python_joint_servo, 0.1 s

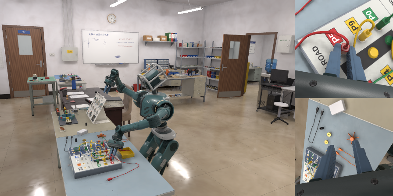R joints 113 69 -63 113 -80 113 106, 386 -329 400, 44 0 -90, -78 -50 -38, 30. L joints 97 50 -119 107 -134 79 -66, 528 333 66, 47 46 -75, 71 -70 1, 12. Torso joints 353. Base. Camera 925 1720 846, -42 -88 -23, -90 43 2
right.servo_j([1.981, 1.199, -1.092, 1.967, -1.403, 1.979, 1.842])
right.gripper.move(0.030)
left.servo_j([1.687, 0.869, -2.068, 1.864, -2.331, 1.386, -1.145])
left.gripper.move(0.012)
torso.move(0.353)
base.move(0.000, 0.000, 0.000)

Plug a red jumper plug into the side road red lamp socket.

right.servo_j([1.982, 1.198, -1.091, 1.966, -1.403, 1.981, 1.842])
left.servo_j([1.694, 0.877, -2.064, 1.864, -2.318, 1.383, -1.159])
left.gripper.move(0.000)
